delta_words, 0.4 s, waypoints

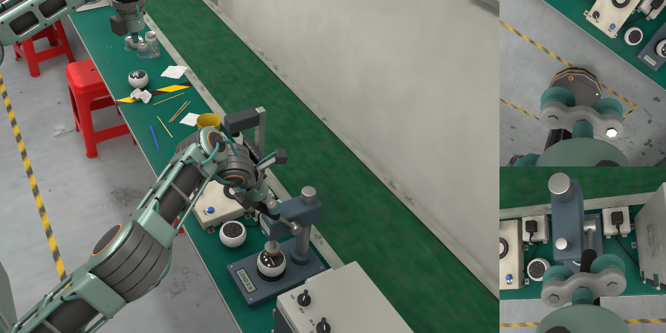R 50 839 775, 41 86 29, 59 -1 -80, 40. L -255 617 1040, 1 100 0, 73 -1 -68, 40. Camera 1192, 1 69 73, 100 -1 0

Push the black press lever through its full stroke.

R left 57 down 61 near 29 tipnear 2 tipleft 3 L right 0
